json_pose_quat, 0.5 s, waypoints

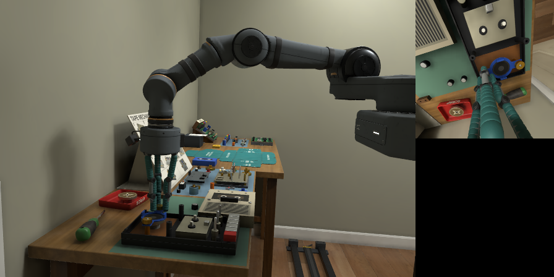R 641 18 62, 1 0 -100, -44 90 0, 20. Base. Camera 399 845 350, 14 -98 -13, -99 -15 3
{"arm": {"position": [0.641, 0.018, 0.062], "rotation": [0.004, -0.225, 0.974, -0.001], "gripper": 0.020}, "base": [0.000, 0.000, 0.000]}

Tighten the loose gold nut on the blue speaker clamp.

{"arm": {"position": [0.641, 0.018, 0.064], "rotation": [0.005, -0.421, 0.907, 0.001], "gripper": 0.035}}
